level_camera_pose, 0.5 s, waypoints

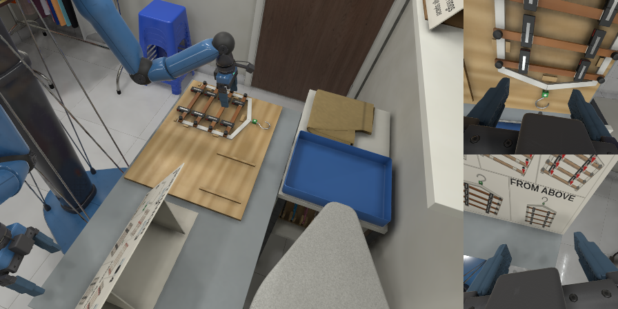R -372 744 220, 47 88 -13, 6 -17 -98, 94. L 56 772 898, 16 99 0, 34 -5 94, 88. Base. Camera 920, 7 78 62, 100 -8 0
R407686305547588487506483402094 L514693474516599500534495594088 B500500500

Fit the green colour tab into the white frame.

L500684475532595499533490594094
